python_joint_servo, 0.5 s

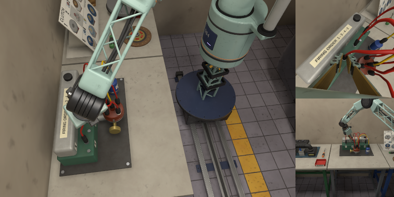R joints -29 58 76 -33 57 -58, 903 313 168, 14 -44 -89, -95 -31 0, 17. Torso joints 222. Base. Camera 809 826 991, -19 -51 -84, -94 34 0
arm.servo_j([-0.510, 1.011, 1.318, -0.570, 0.996, -1.016])
arm.gripper.move(0.017)
torso.move(0.222)
base.move(0.000, 0.000, 0.000)

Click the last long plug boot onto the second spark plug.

arm.servo_j([-0.505, 1.035, 1.317, -0.569, 0.972, -1.011])
arm.gripper.move(0.000)
torso.move(0.221)
